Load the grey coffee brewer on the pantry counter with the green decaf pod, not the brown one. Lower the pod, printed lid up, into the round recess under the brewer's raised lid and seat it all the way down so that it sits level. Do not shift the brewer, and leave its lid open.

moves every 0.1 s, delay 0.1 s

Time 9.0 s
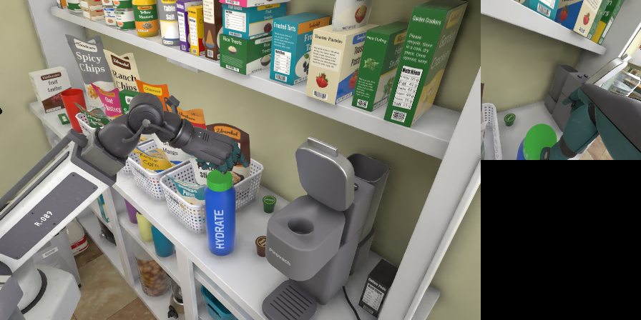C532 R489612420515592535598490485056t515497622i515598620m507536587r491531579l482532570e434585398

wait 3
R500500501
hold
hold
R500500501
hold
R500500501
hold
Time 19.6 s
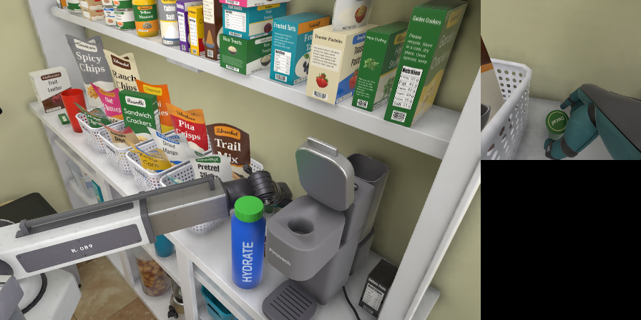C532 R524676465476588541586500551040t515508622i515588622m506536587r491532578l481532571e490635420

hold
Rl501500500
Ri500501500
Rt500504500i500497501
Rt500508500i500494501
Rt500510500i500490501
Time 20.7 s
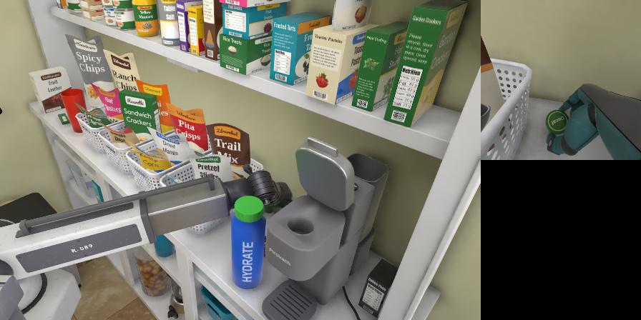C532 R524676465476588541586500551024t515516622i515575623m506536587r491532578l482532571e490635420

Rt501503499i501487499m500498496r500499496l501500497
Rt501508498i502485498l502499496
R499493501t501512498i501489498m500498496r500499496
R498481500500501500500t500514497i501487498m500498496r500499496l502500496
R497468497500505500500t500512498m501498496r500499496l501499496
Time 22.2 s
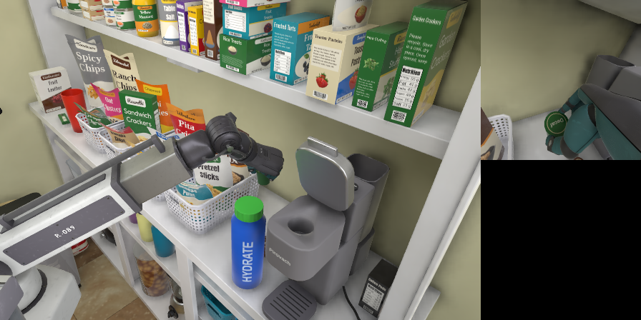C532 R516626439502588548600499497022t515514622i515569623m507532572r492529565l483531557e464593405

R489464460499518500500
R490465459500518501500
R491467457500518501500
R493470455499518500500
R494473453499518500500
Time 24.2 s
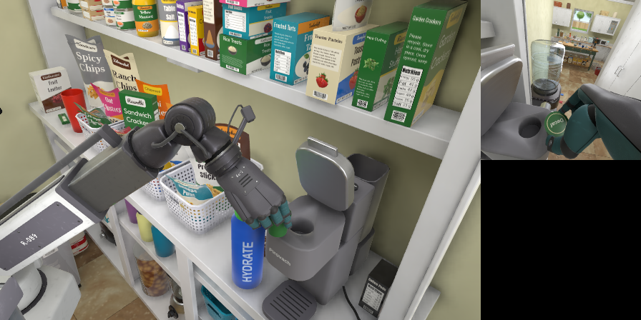C532 R519601365539588526556500417022t515514622i515569623m507532570r492529564l483531556e461573374

R520501515502500500500
R524502518502500501500
R521504516502500501500
R515507512
R508509507
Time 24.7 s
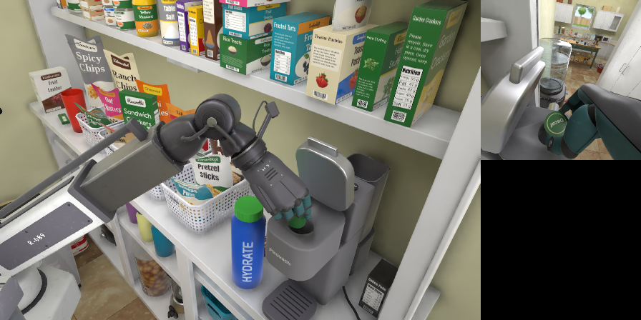C532 R530603373537588529556503417022t515514622i515569623m507532570r492529564l483531556e471573379

R503510504
R500511502t499512498
R499511501501500500500
R499511501
R499511501
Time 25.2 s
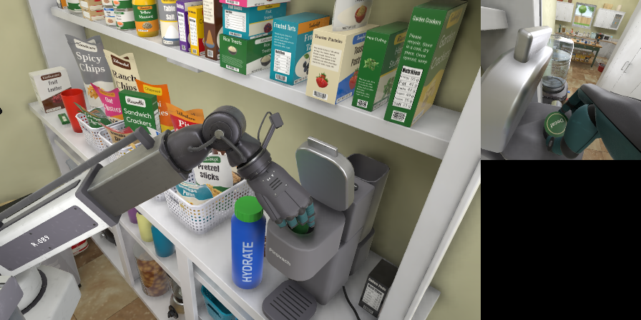C532 R531610373538588530556504417022t514513622i515568623m507532570r492529564l483531556e472579379

R499507501
R499502501
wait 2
Rt501509499i501491499r500500499
Rt500503500i500498500
Rt500499500i500501500r499500500
Rr499500500
Ri500501500r500500499
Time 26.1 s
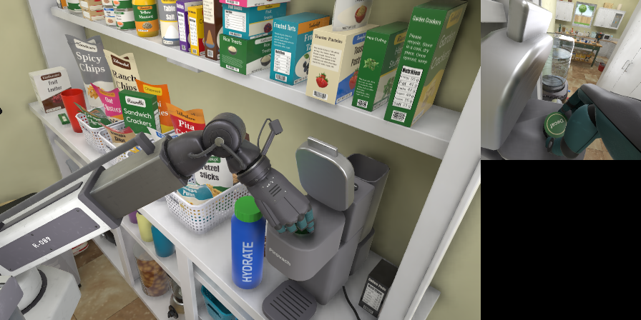C532 R531611373538588530556504417025t514512623i515570623m507532570r492529565l483531557e472581379

Rt500499500i500501500r500500499
Rt500497500i500503500
Rt500494499i500509499m500500505r500500503l500500502
Rt501493499i500514499m500502511l500499506
Rt501492499i500514499m500503508r499501509l500500506
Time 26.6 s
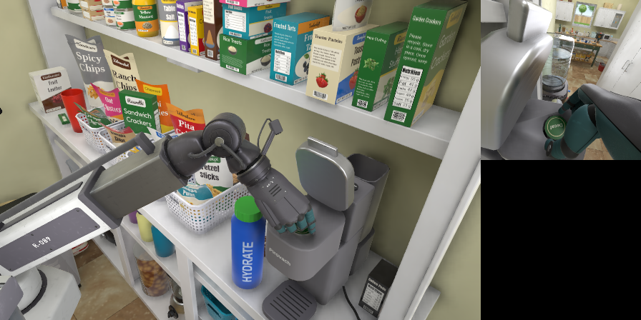C532 R531611373538588530556504417035t514506622i515579623m507532575r492529567l483531559e472581379

Rt501492500i500512499m499503509r499501506l500501509
Rt500491500i500511499m499502507r500501504l500501506
Rt500490500i500510498r500501503l500501505
Ri500508498m500501503r500501503
Rt500497500i500504499r500501503
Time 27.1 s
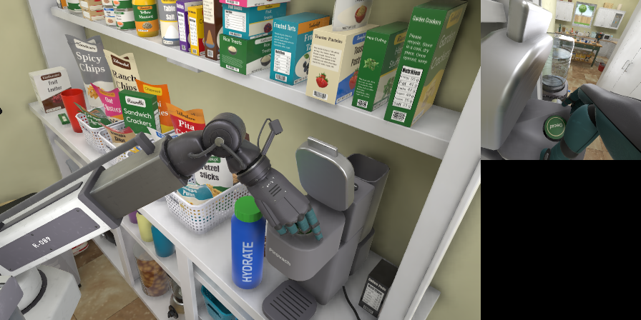C532 R531611373538588530556504417059t515492622i515597621m506536586r492530576l482531567e472581379

Rt500501500l500501502
Rt500502500l500501502
Rt500502500l500501502
R500498502t500502500
Rt500502500
R498497501t500502500l500500501
R494490499
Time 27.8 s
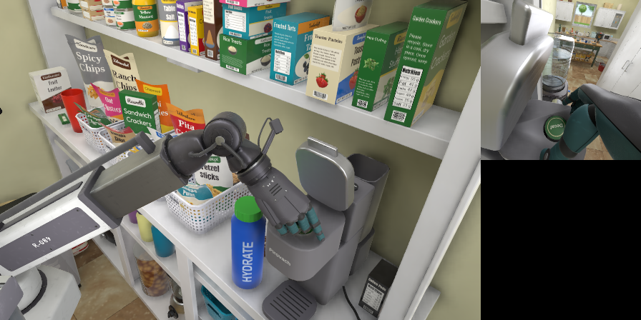C532 R531611373538588530556504417057t515496622i515598620m506536586r492531578l482532570e472580379

R488482498500500499500
R478479503500502498500
R468482511500504497500
R462490520500505497500
R460499527500505498500
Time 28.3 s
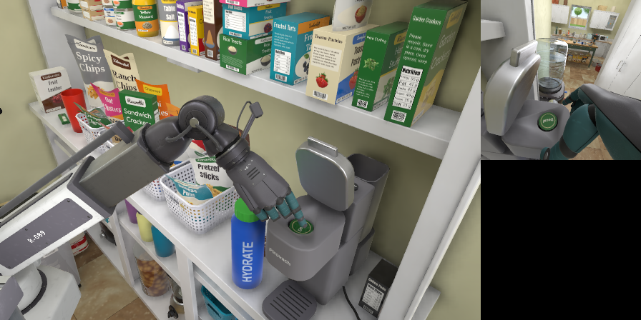C532 R518602376543586528552502415056t515496622i515598620m506536586r492531578l482532570e459575383

R461507530499506499500
R465511531498506501500
R472516530497505503500
R480520526497504504500
R490519519498503504500
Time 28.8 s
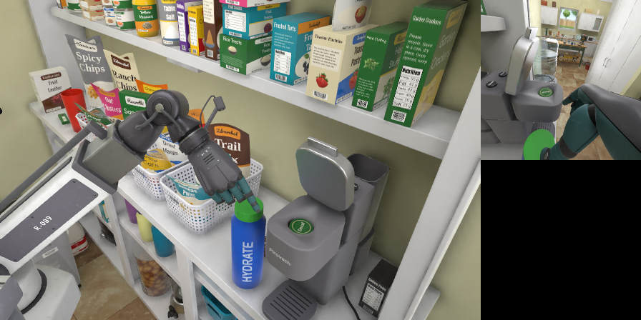C532 R500610391543588520543499410056t515496622i515598620m506536586r492531578l482532570e444582399

R498515512498502504500
R501508506
hold
hold
R500501502
R503509505500500502500
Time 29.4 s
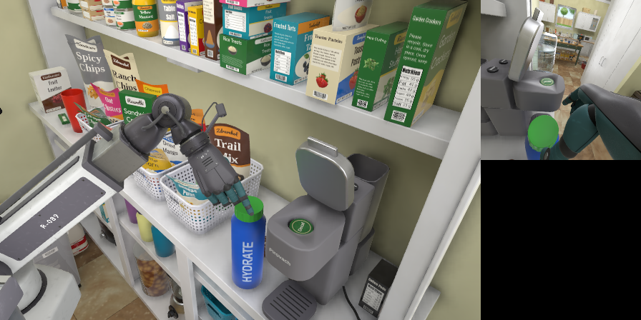C532 R500613393541589518542499409056t515496622i515598620m506536586r492531578l482532570e445585402

R506517509500500503500
R508521510
R508521508500500501500
R507517505
R505511503
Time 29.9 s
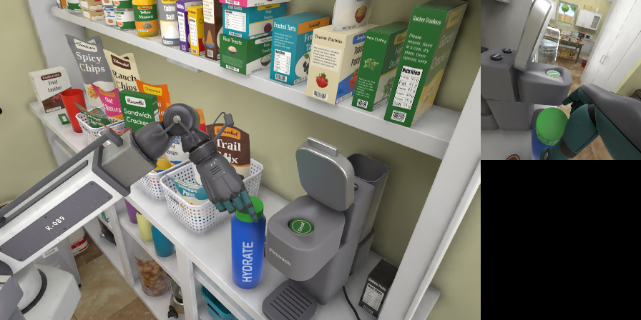C532 R504623397538591518542501409056t515496622i515598620m506536586r492531578l482532570e450592405

R502506502
hold
hold
hold
Rt500504500i500497501
Rt500507500i500494502
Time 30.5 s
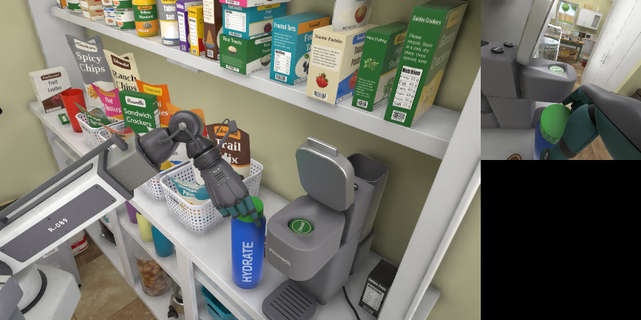C532 R505625397538591518542501409053t515498622i515596621m506536586r492531578l482532570e450593405

Rt500510500i500491502
Rt500511500i500490502
Rt500510500i500489501
Rt500508500i500495501
Rt500504500i500494500
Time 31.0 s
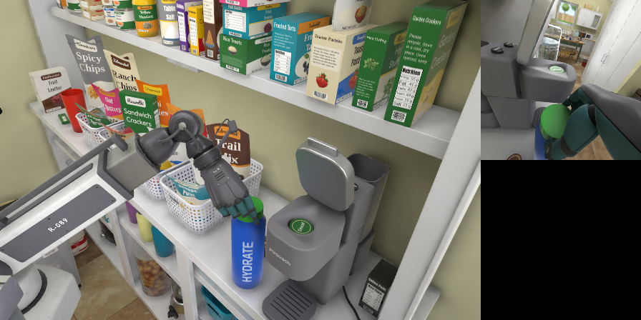C532 R505625397538591518542501409038t515508622i515586623m506536586r492531578l482532570e450593405

Rt501519498i501479500m500499497r500499497l501499497
R500500501499500500500t502533494i503464496m500498496r500499496
Rt503538491i504462494m500498496r500499496l502499496
R499497503t503542489i504460492m500498496r500499496l502500496
R498492505t503543488m500498496r500499496l502500496
R494490510i503462492m500499496r500499496l501499496
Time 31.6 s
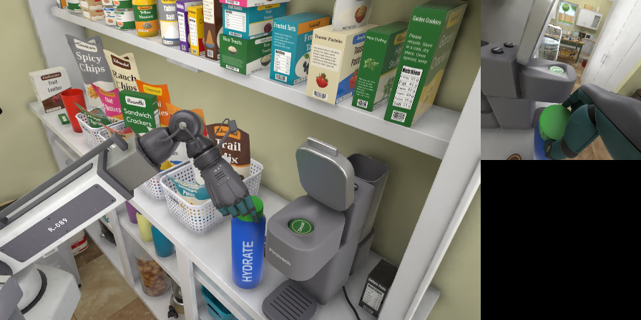C532 R505625397538591518542501409035t515507623i515581623m506533581r492530573l483531565e450592406

R487492518t504541489i504463493m500499496r500499496l501499496
R483494525t504538490i504466494m500499496r500499496l500499496
R482496527t503534492i504470496m500499496r500499496
R482497527t502531493i503473497m501499496r500499496l500500498
R481498527t502527495i503476498m501500497r500500496
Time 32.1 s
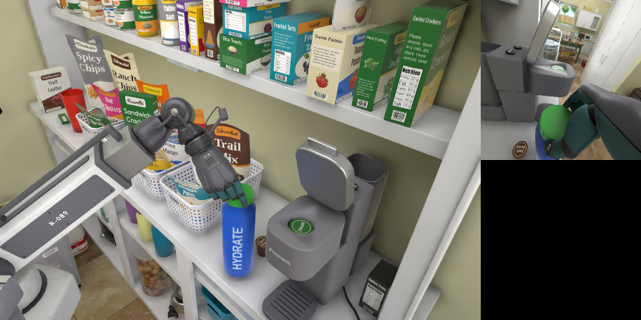C532 R497622408538591517542500409034t515508623i514582623m507532575r492528568l483530559e443591415

R482500528t502525495i503478498m500500497l500501499
R482501528t502524496i503479499
R485503523i502479499m500501498r500501498
R489505516t501522496i501479499m500501498r500501498l501500500
R494506510t502527495i501475498
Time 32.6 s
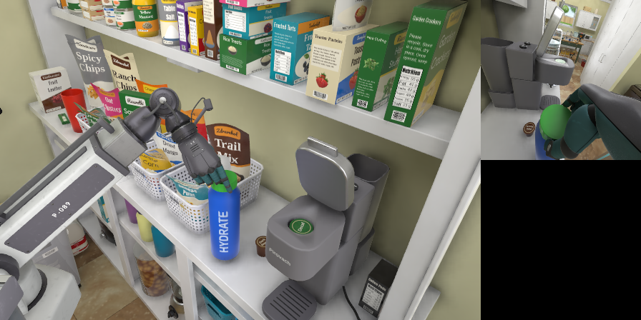C532 R488623421538591517542500409035t515508623i516583623m507532571r492528565l483531557e436592425

R497506506t503534492i503468496r499500498
R498504503t504537491i504465495
Rt504538490i504464494
hold
Rt503537491
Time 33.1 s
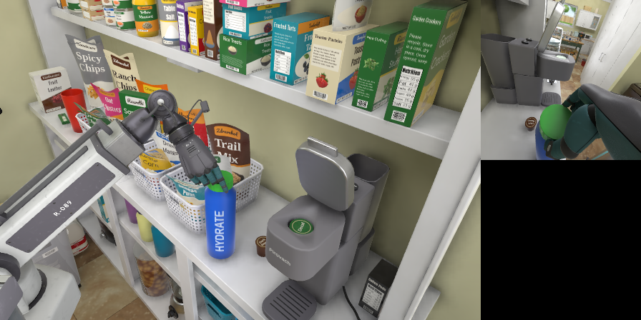C532 R487625422538591518542500409034t515508623i516582623m507533570r492529564l483531556e435594426

Rt503536492i502467495l500500501
R500502502t501519497i500483499r500500499
Rt500501500i501500500r501500500l501500500
Rt500499500i501500500r501500500l501500500
Ri501500500r499500500
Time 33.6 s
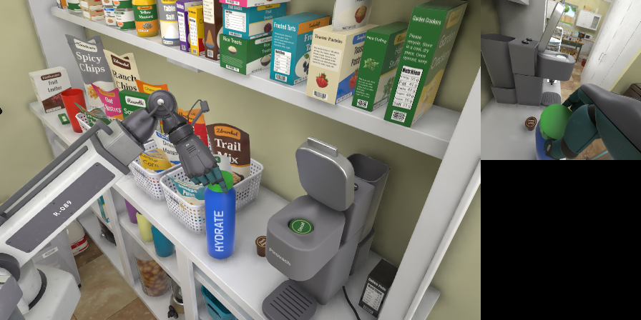C532 R487625423538591518542500409037t515506623i516584623m507533570r493528564l483531556e435594426

R501501501t499499500r499500500
Ri500501500
Rt500496500i500504500m500500501l500500501
Rt500495499i500509498m500501508r500501506l500500505
Rt501493499i500511498m500502509l500499507
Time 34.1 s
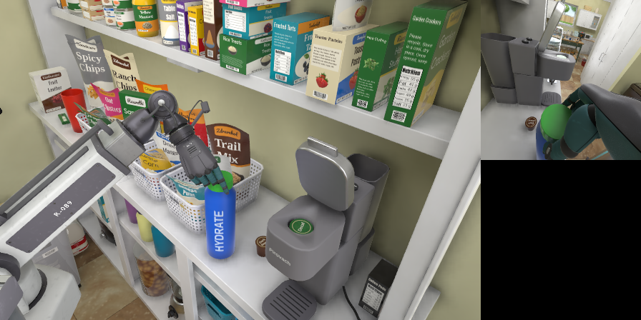C532 R487625422538591518542500409044t515502623i516589622m507533572r492529566l483531558e435594426

Rt500493499i500512497m500502509l500501507
Rt500496500m499503508r500501503l500501505
Rm499502507r499501503
Ri500499500m500501506r499501503l500501502
Rr499501503l500501502
